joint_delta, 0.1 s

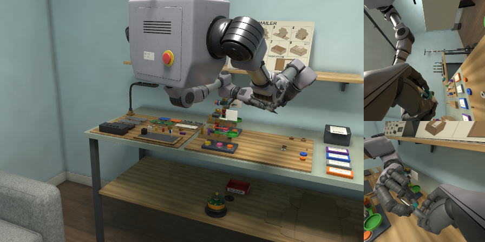R joints 51 -9 54 35 -95 -24, 616 -42 984, -44 27 -86, 66 75 -10, 11, tips 14 33 125, 22 60 125, 5 57 125, -12 43 56, -28 40 51. L joints 32 -3 72 81 -89 -129, 593 -12 993, 50 -75 -43, 63 66 -41, 18, tips 15 -28 124, 22 -61 125, 5 -60 124, -12 -43 56, -28 -40 51. Torso joints 591. Base. Camera -745 -732 1377, 69 65 -30, 69 -72 2

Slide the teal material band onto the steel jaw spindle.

R499499503502497502489t505531487i499482492m500487494r500500500l500500500 L499500502499501501485t501480494i500508497m500512495r500500500l500500500 B500500500
